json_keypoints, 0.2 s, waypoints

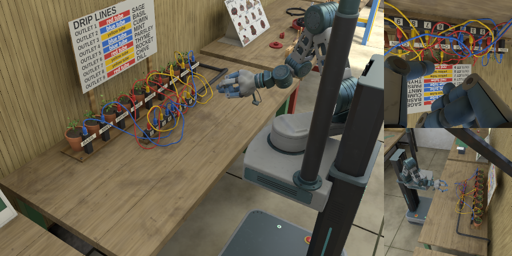R 411 -103 185, 91 27 -32, 0 75 66, 24, tips 0 -41 158, -17 0 123, 0 2 149, 23 0 94. Base. Camera -217 1057 916, 45 -68 -58, -84 -54 -1
{"arm": {"points": [302.5, -135.5, 222.6, 411.4, -119.1, 170.1, 411.5, -86.0, 199.1], "thumb": [0.0, -41.2, 157.5], "index": [-17.3, 0.0, 122.5], "middle": [0.0, 1.8, 148.9], "ring": [22.7, 0.0, 93.9]}, "base": [0.0, 0.0, 0.000]}

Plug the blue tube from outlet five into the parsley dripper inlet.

{"arm": {"points": [301.6, -129.0, 221.9, 410.2, -111.9, 168.9, 410.4, -79.0, 198.7], "thumb": [0.0, -42.0, 157.6], "index": [-23.5, 0.0, 112.7], "middle": [0.0, 2.5, 149.3], "ring": [23.6, 0.0, 98.4]}}
